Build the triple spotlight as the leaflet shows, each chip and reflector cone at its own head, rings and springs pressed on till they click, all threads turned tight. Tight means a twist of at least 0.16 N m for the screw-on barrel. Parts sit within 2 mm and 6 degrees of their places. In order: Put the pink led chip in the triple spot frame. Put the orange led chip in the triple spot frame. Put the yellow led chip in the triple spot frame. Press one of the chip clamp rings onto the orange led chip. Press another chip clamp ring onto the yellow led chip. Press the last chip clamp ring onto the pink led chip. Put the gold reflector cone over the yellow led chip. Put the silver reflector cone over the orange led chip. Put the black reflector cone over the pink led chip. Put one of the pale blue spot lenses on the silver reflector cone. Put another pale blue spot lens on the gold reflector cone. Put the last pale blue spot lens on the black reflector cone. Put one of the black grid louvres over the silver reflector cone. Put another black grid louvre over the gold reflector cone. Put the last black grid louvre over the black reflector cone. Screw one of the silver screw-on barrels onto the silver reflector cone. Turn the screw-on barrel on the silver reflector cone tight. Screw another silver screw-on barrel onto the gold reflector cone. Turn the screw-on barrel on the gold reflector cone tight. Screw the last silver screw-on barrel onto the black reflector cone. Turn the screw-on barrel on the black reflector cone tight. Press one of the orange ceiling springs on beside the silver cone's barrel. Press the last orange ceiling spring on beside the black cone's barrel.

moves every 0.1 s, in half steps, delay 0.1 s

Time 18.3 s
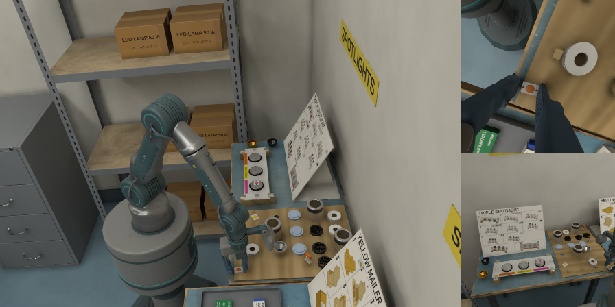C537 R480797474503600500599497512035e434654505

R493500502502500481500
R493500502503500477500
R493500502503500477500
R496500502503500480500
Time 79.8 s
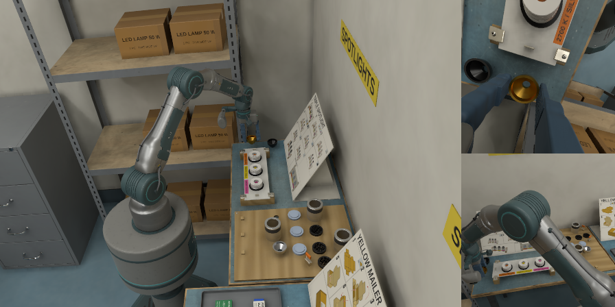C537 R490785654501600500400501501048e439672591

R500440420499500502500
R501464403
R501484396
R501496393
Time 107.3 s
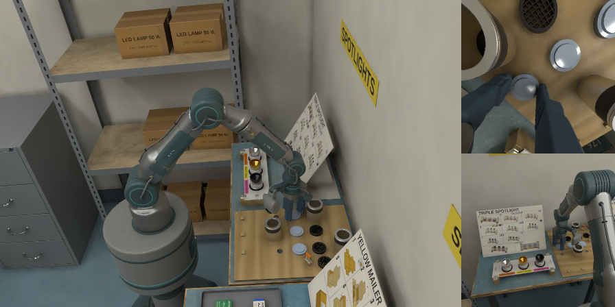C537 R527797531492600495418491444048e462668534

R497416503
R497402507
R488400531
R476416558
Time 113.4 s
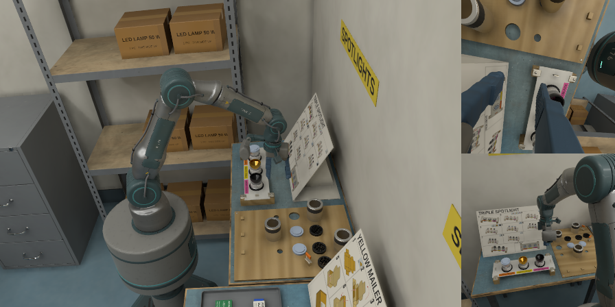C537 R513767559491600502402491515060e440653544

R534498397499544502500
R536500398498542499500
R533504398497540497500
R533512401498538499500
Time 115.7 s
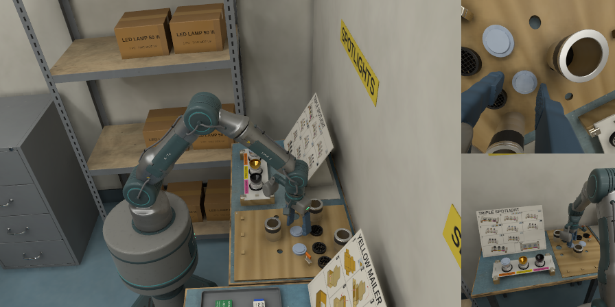C537 R527791518493600507430490571060e459666524

R496524502
R497522500
R500516500
R500510500
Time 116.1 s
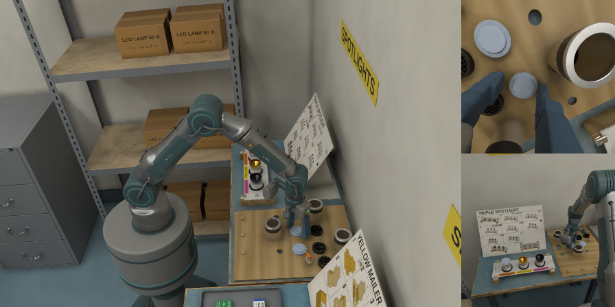C537 R527796518493600507430490571060e461668524

hold
R498498499
hold
R497498500501502498484
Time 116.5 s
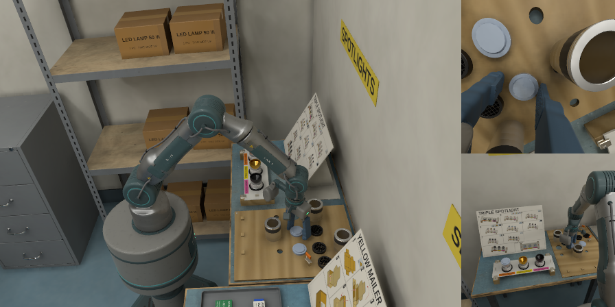C537 R527797517493600507430490571060e462668524

hold
R497498500500500500500
R499498502
hold
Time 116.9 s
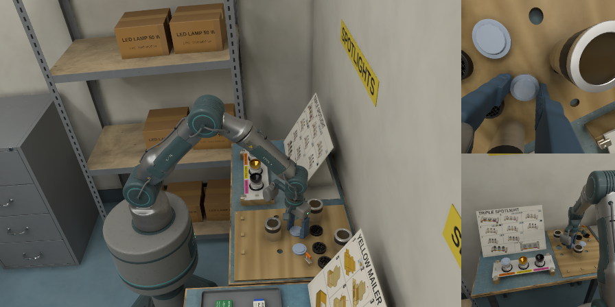C537 R527797517494600507431491571048e462668523

hold
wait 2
R499476502
R497450503
R495420509
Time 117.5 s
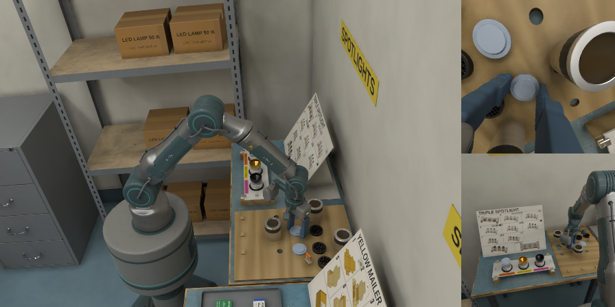C537 R528796517493600507431490571047e462668524

R491406518
R486404537
R478414557
R469442577
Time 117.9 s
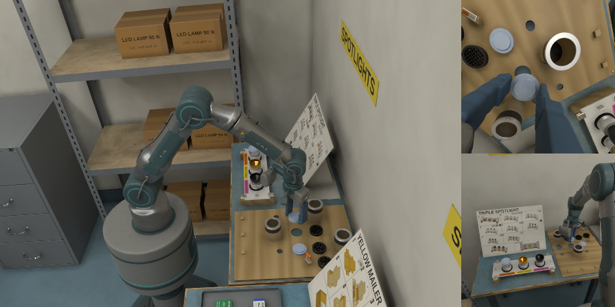C537 R526778521494600507431491571047e452660527

R462468592
R458486600
R457494601
R457498601
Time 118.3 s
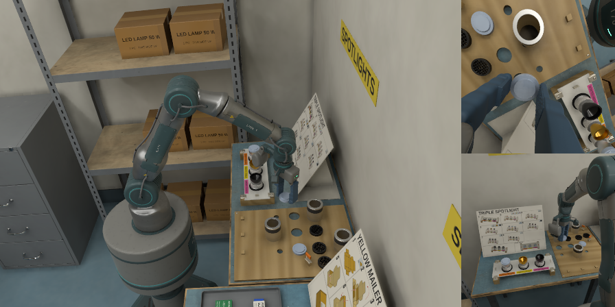C537 R519770539494600506431491571047e443654534

R459498603
R459498603
R459498603
R457498601
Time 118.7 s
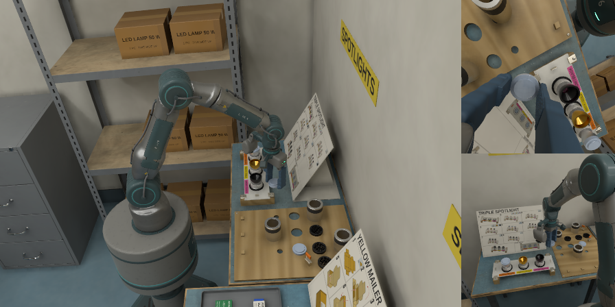C537 R510770560493600506431491571047e438652542

R457498601
R459498603
R460498601
R461500597
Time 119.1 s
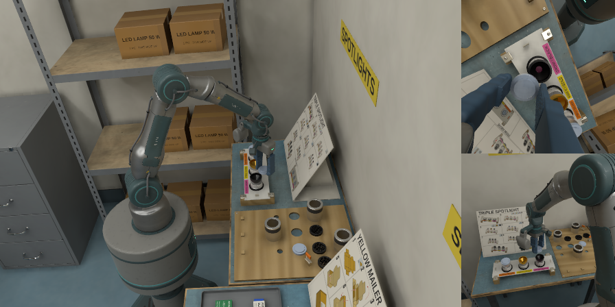C537 R502770582493600506431491571047e434651550

R464502586
R473506566
R483508540
R491506518
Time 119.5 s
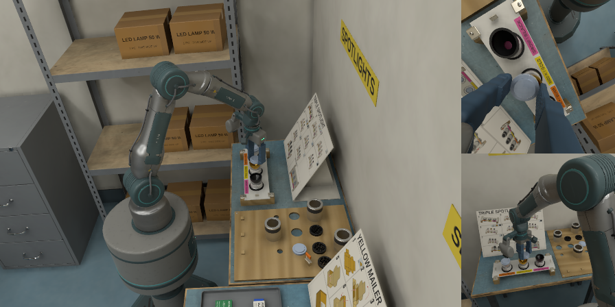C537 R495771600493600506431491571047e432651557

R496500505500500500500
hold
hold
hold
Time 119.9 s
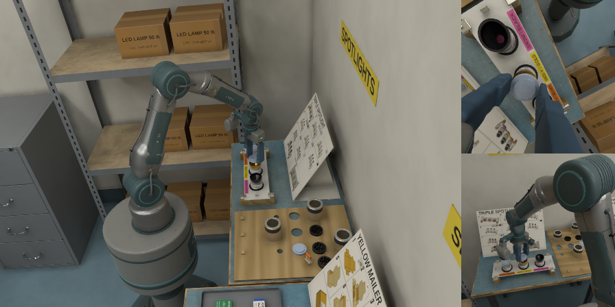C537 R494772602493600507431490571047e433652558

hold
R498498496
hold
hold
R500496497
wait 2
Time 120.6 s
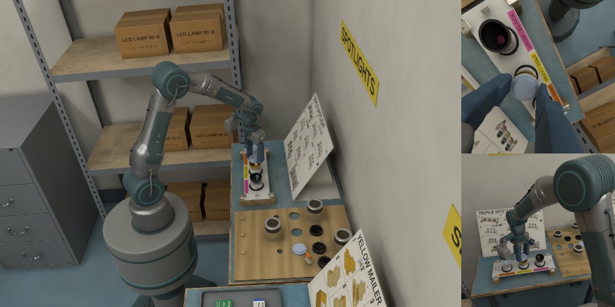C537 R494772602493600507431490571047e433652558

R498500499
R500504497
R500508497
R500510497
R498510499
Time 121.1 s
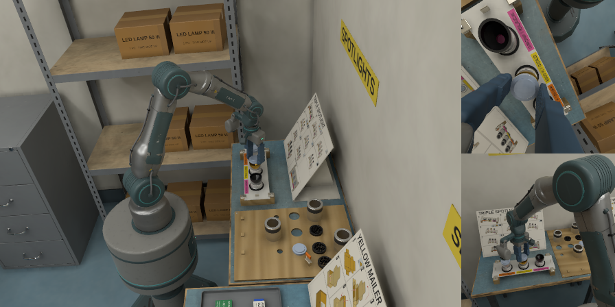C537 R494773602493600507431490571047e433652558

R497508497
R496506499
R496504499500500500510
hold
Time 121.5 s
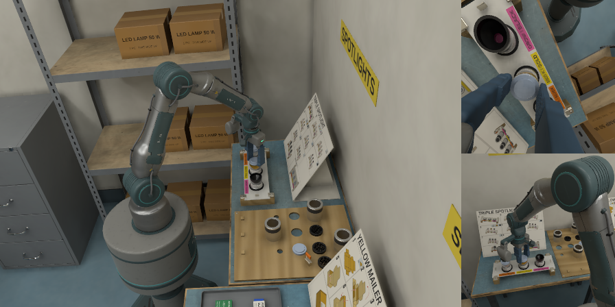C537 R494775602493600507431490571047e434653559

hold
hold
hold
hold
R498480499
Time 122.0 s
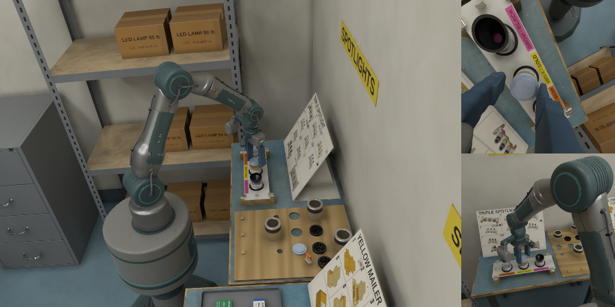C537 R494776602493600506431490571058e434653559

R498464496
R502458478501496498500
R512464453501490498503
R520476424502482501500
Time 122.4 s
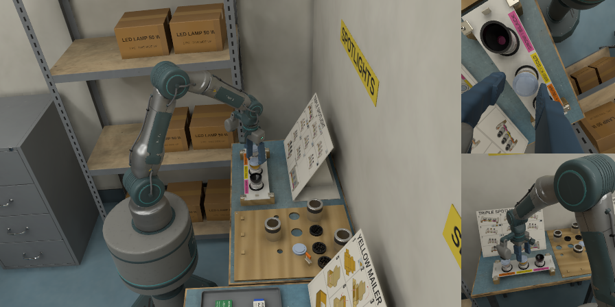C537 R494771601493600507430491571058e432651557

R526488403502476501500
R527496393500470500500
R528496392497466500500
R528496392497462500500
